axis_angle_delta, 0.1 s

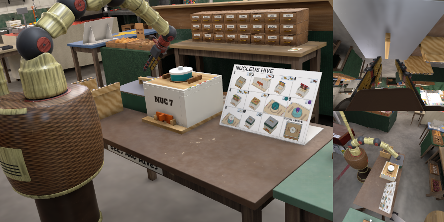R 834 95 224, 14 69 -71, -99 15 -5, 44. Base. Camera -771 -1105 676, 77 54 -35, 53 -84 -12

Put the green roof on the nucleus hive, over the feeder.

position: 0.9 2.0 -1.3; rotation: 0.87 0.08 -0.48 5.6
base: 0.0 0.0 0.0
